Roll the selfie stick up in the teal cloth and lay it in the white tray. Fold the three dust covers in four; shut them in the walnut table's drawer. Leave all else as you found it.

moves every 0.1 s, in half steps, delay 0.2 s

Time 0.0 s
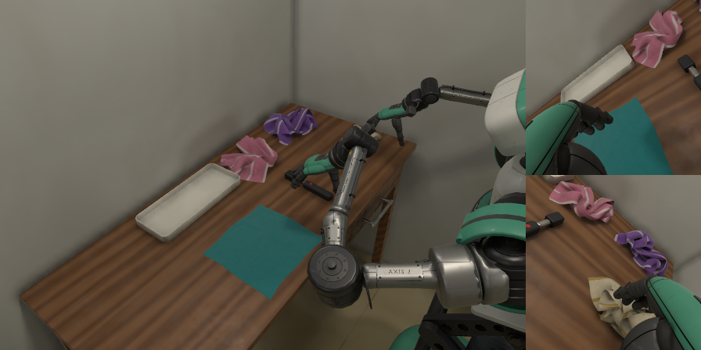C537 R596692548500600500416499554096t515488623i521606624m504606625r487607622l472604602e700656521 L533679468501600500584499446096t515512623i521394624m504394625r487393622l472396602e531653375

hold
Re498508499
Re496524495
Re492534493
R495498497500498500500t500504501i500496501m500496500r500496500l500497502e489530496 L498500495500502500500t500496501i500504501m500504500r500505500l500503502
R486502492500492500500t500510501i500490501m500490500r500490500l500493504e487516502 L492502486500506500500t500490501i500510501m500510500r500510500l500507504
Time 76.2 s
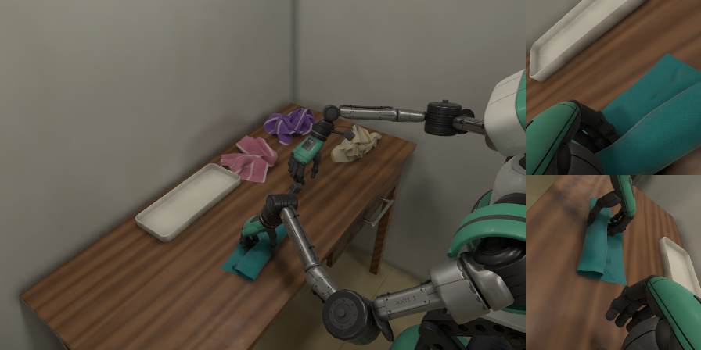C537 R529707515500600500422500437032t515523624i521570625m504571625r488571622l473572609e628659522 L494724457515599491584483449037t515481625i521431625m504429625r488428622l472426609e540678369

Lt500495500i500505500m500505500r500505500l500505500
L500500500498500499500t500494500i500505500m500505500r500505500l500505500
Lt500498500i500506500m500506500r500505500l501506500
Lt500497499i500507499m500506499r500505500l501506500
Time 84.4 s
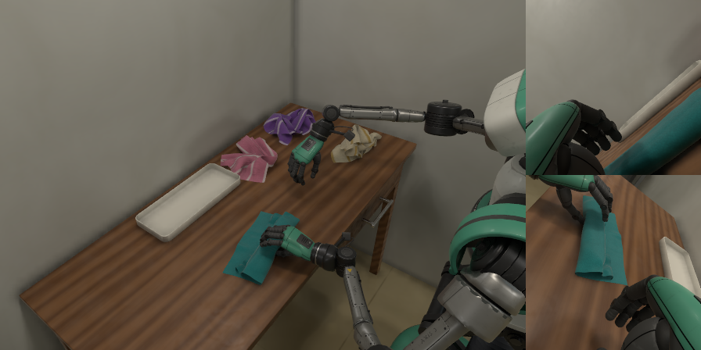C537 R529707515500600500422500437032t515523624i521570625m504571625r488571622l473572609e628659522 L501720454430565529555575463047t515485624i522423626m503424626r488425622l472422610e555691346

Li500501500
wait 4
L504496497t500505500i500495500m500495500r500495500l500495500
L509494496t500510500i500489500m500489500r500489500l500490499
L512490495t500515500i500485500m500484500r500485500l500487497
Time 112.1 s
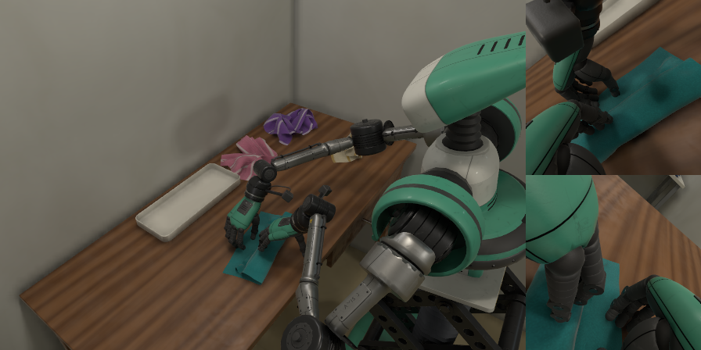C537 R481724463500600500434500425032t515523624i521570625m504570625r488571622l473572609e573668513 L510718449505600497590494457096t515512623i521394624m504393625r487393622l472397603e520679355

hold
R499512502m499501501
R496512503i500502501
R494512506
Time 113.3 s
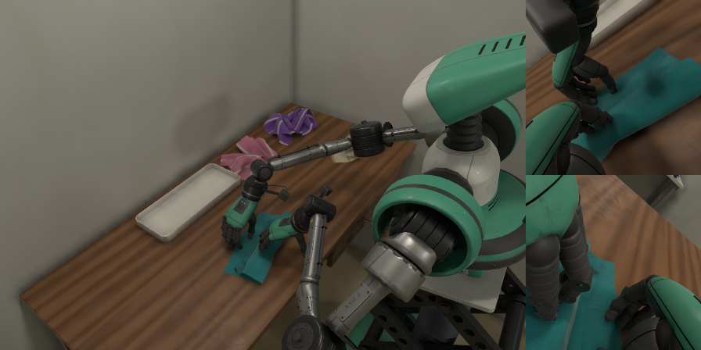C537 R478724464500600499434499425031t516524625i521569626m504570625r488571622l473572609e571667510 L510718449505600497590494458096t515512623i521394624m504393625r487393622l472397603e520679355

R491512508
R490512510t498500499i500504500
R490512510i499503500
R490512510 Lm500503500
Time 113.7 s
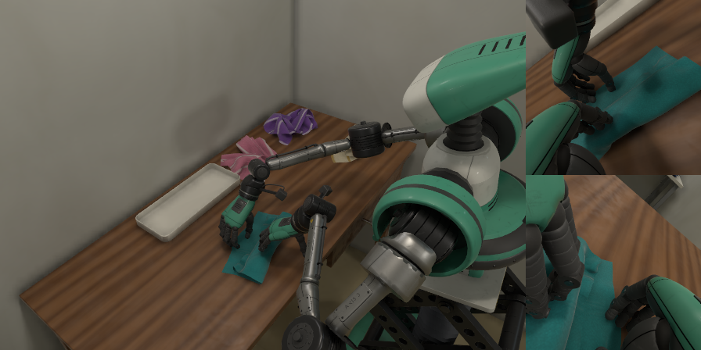C537 R477724464500600500434499425032t516524625i521571625m504570625r488571622l473572609e570667508 L510718449505600497590494458096t515512623i521394624m504393625r487393622l472397603e520679355

R491512508501500498500t499499500
R491512508t501502500i500501500m500501500r500496500l500497500 Lm500503500
R491512508t501506499i500498500m500499500l500496500
R490512510t501511498i500495499m500498500
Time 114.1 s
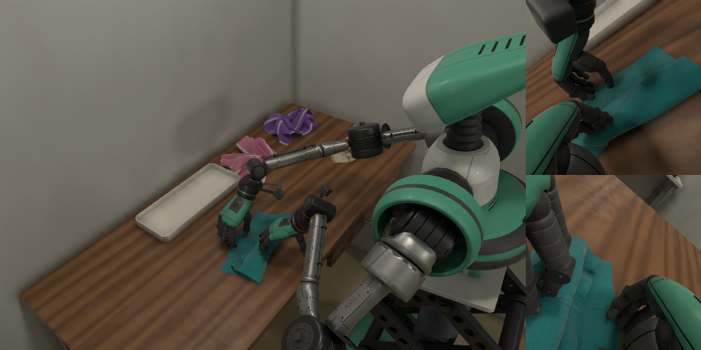C537 R475724465500600499434499425032t514524624i521571625m504570625r488571622l473572609e569666507 L510718449505600497590494458096t515512623i521394624m504395625r487393622l472397603e520679355

R491512508t501511498i500494500 Lm500499500
R492510509t500507499i500497500m500499500r500498500l500498500 L497502501m500498500
R492510509t500501500r500497500l500497500 L499502502
R492512509t499498501m500499501r500497500l500497500 L499502502m500498500
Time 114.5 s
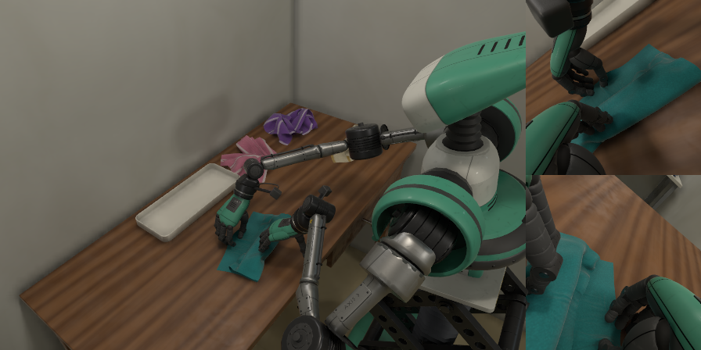C537 R473724466500600499434499425017t516535622i521566624m504567624r488566622l473568609e567665504 L510718449506600497590493458096t515512623i521394624m504395625r487393622l472397603e520680355

R492512509t499496501 Lm500499500
R493512508t499496501i500502501r500498500l500498500 L497504501
hold
Rt499497501
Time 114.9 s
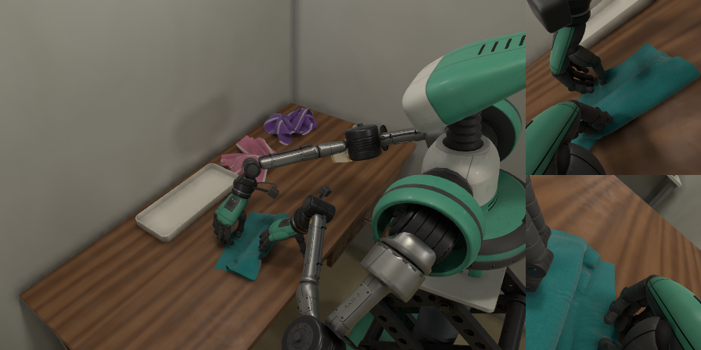C537 R471724467500600499434499425017t516533623i521564624m505565624r488564622l473566609e566665502 L510718449506600497590493458096t515512623i521394624m504394625r487393622l472397603e520680355

Rt499497501 L500502500
L500504500
hold
Rt499496501i500503501
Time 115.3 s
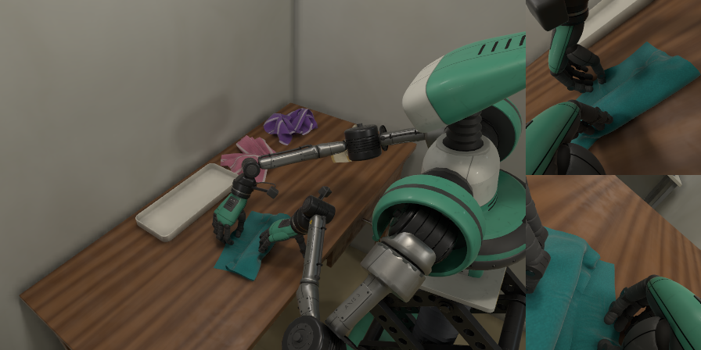C537 R471724467500600499434499425017t516532623i521564624m505564624r488562622l473564609e566664501 L510719449506600497590493458096t515512623i521394624m504394625r487393622l472397603e520680355

L497502501
L497504501
hold
L500502500
L500502500
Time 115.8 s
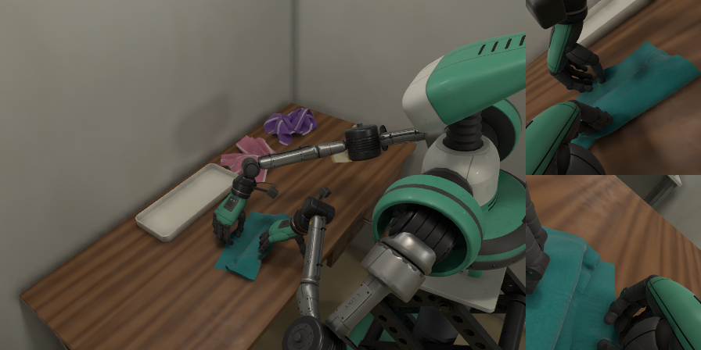C537 R471724467500600500434500425018t516532623i521564624m505564624r488562622l473564609e566664501 L510720449506600497590493458096t515512623i521394624m504394625r487393622l472397603e520680355

L500504500
hold
L497502501
L497502501
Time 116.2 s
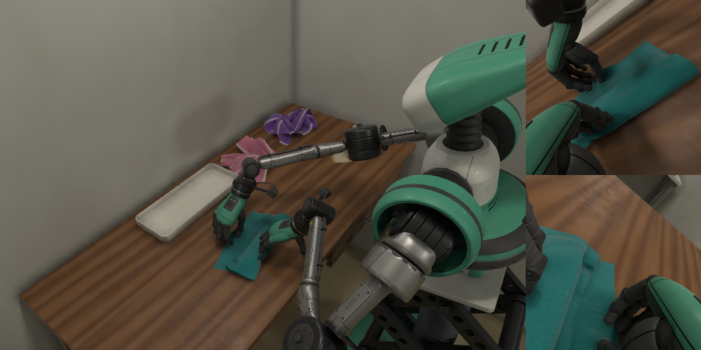C537 R471724467500600500434500425018t516532623i521564624m505564624r488562622l473564609e566664501 L510720449506600497590493458096t515512623i521394624m504394625r487393622l472397603e520680355

L499504502
hold
hold
L497502501
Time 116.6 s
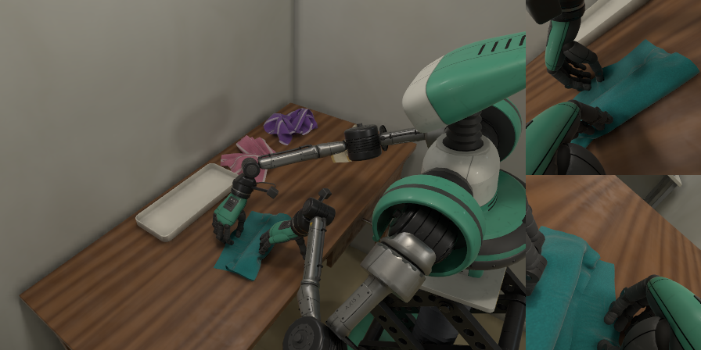C537 R471724467500600500434500425018t516532623i521564624m505564624r488562622l473564609e566664501 L510721449506600497590493458096t515512623i521394624m504394625r487393622l472397603e520680355

L497504501
hold
hold
L500502500
L500504500
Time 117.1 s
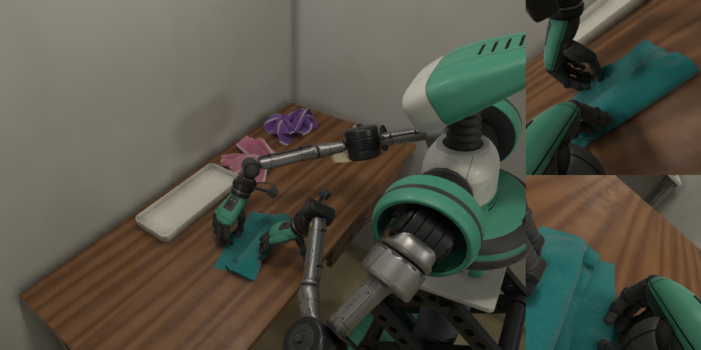C537 R471724467500600500434500425018t516531623i521564624m505564624r488562622l473564609e566664501 L510721449506600497590493458096t515512623i521394624m504394625r487393622l472397603e520680355

hold
hold
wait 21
L496496500
L493492501
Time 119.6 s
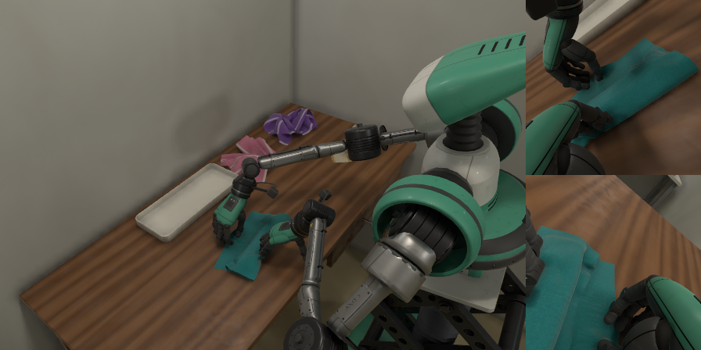C537 R471724467500600500434500425018t516531623i521564624m505564624r488562622l473564609e566664501 L510722449506600497590493458096t515512623i521394624m504394625r487393622l472397603e521680355

L490490501
L489488503
L485488503499500497500
L481488505
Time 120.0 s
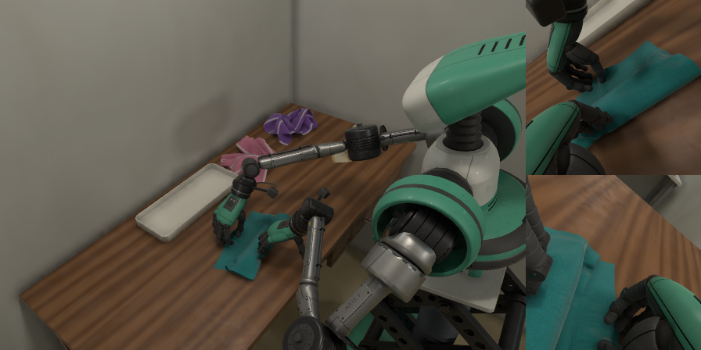C537 R471724467500600500434500425018t516531623i521564624m505564624r488562622l473564609e566664501 L509719449506600497590493458096t515512623i521394624m504394625r487393622l472397603e520680355

L478492506497500496500
L478496506497500496500
L482502504499500497500
L486506504
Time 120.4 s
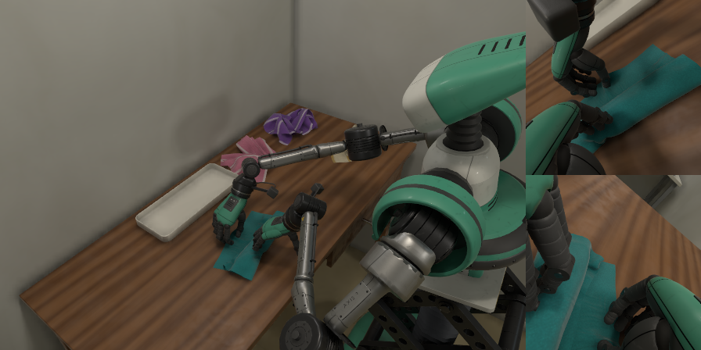C537 R471724467500600500434500425018t516531623i521564624m505564624r488562622l473564609e566664501 L505718450508600496590491458096t515512623i521394624m504394625r487393622l472397603e519679356

R502512505 L492510502m500499500
L497514501499500497500
L498514499
L498512499
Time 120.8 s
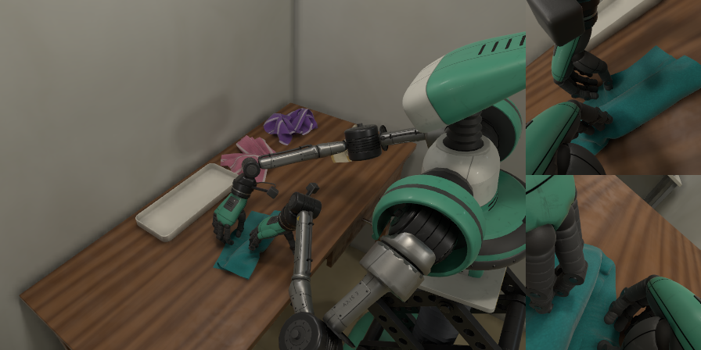C537 R471724467500600500434500425019t516531623i521565624m505565624r488562622l473564609e566664501 L503718450509600496590491458096t515512623i521393624m504395625r487393622l472397603e518679357

Lm500498499
hold
Li501502501
Lm500498500
hold
Li501503501
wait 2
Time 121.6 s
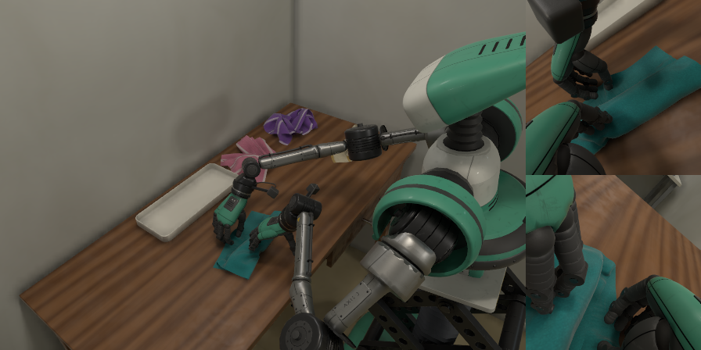C537 R471724467500600500434499425019t516531623i521565624m505565624r488562622l473564609e566664501 L503718450508600497590491458096t515512623i521393624m504394625r487393622l472397603e519679356

L498510499i501504501
L498508499
Li501504502
L498508499i501504502m500499500
L500506500
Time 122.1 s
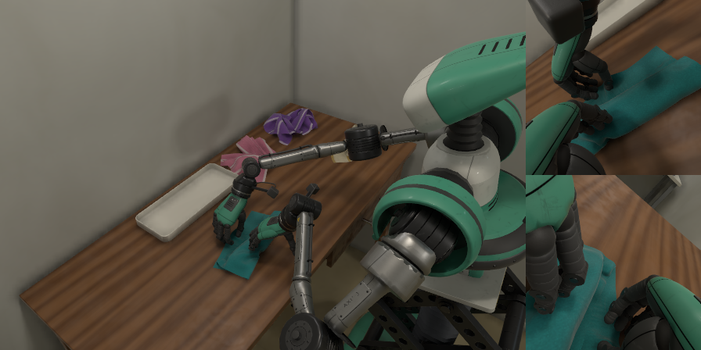C537 R471724467500600500434499425019t516531623i521565624m505565624r488562622l473564609e566664501 L503718450508600497590491458096t515512623i521393624m504393625r487393622l472397603e519679356

hold
Li501504501
hold
L501506498
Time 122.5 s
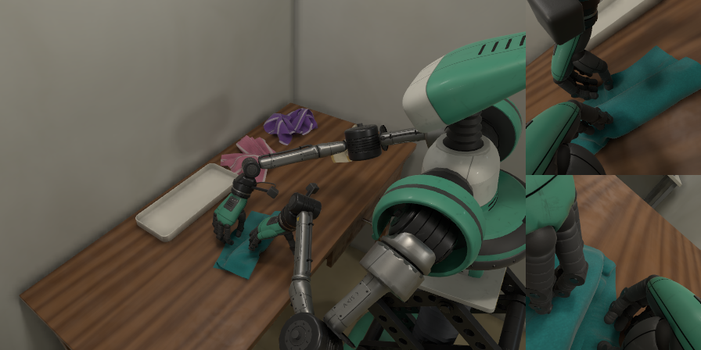C537 R471724467500600500434500425019t516531623i521565624m505565624r488562622l473564609e566664501 L503718451509600497590491458096t515512623i521395624m504393625r487393622l472397603e518679357

L504504497497500496500i500498499
L504500497497500496500i499493498m499500500
L503500499497500496500m500501500
L504502497497500496500
